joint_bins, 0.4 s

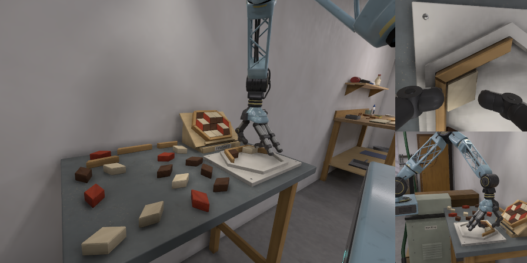R joints 8 42 -39 107 34 44 123, 559 -392 50, -3 -2 -100, -99 14 3, 39, tips 0 -32 158, 30 120 161, 0 30 161, -30 117 163. Torso joints 506. Base. Camera 183 343 295, 68 -69 -24, -70 -71 7

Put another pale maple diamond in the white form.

114 117 130 134 118 128 119 68 128 128 128 128 129 127 128 128 127 128 131 125 128 128 128 128
